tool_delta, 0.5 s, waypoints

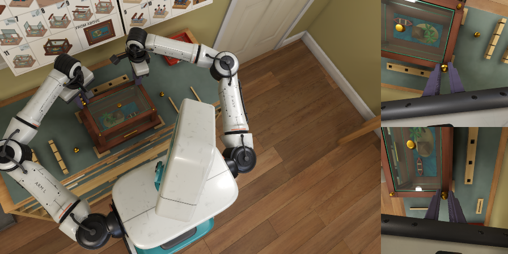R -40 1067 603, 0 100 -1, -39 1 92, 18. L -236 1066 483, 1 100 0, -60 0 -80, 19. Base. Camera 1237, 16 92 35, 99 -17 0

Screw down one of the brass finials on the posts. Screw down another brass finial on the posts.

R500500500500499572515 L499500500500500572515 B500500500
